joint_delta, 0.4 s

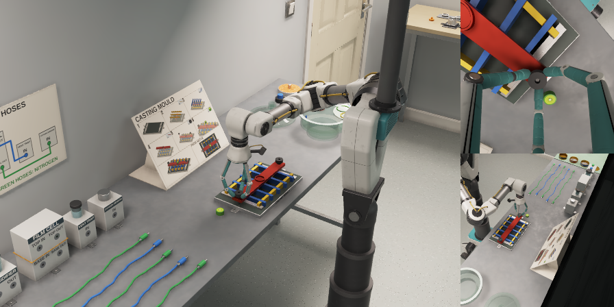R joints 61 34 -81 121 66 -95 -11, 455 -50 62, 0 0 -100, -8 100 0, 24, tips 0 -18 198, 18 7 199, -14 11 199. Torso joints 503. Base. Camera -394 1571 1298, 41 -76 -51, -88 -48 0

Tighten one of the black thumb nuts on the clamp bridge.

R502500503503503496506507t500496500i502503500m497501499 B500500500
